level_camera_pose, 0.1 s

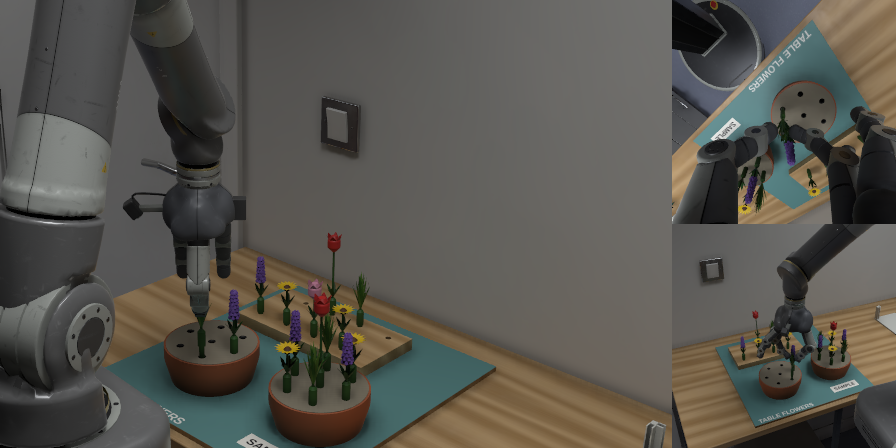R -175 667 1371, -1 100 3, -7 -3 100, 14, tips 0 -20 174, 30 95 176, 0 17 176, -30 95 176. Base. Camera 1724, 1 37 93, 100 -3 0
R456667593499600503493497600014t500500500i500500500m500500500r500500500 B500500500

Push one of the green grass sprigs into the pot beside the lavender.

R456667593499600503493497600000t500522490m500468482
